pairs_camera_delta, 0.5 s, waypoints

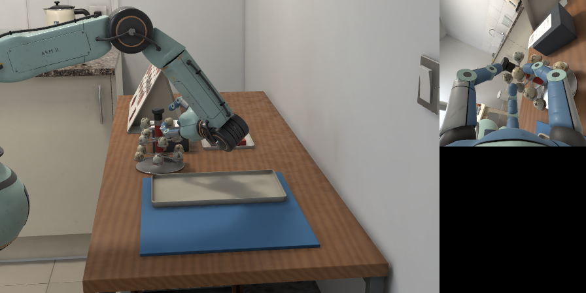R -128 -76 1859, -60 -16 78, 5 97 24, 42, tips 0 -29 146, 25 14 147, -25 14 147. Base. Camera 637, -1 -95 -30

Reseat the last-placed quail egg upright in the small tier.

position x=-10 y=-3 z=+13 rotation rx=-0.2 ry=-0.1 rz=+0.0 thumb thumb_x=+0 thumb_y=+0 thumb_z=+0 index index_x=+0 index_y=+0 index_z=+0 middle middle_x=+0 middle_y=+0 middle_z=+0 | base forward=+0 left=+0 turn_left=+0.0
